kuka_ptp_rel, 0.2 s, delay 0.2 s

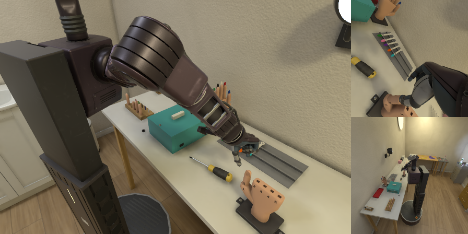R joints 52 134 -103 125 14 -13 66, 162 -524 185, -6 -26 -96, 98 -21 0, 24, tips 12 14 104, 13 64 105, 5 36 58, -9 34 51, -18 33 46. Torso joints 731. Base. Camera -313 -614 644, 67 48 -56, 56 -83 -4

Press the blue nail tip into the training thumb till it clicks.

PTP_REL {A1 -5.48, A2 -3.41, A3 5.88, A4 1.80, A5 -2.77, A6 5.35, A7 -3.92}
GRIP(22.2)
SET_ring({ring_x 0.1, ring_y 0.1, ring_z 1.5})
SET_little({little_x -0.4, little_y 0.6, little_z 1.0})
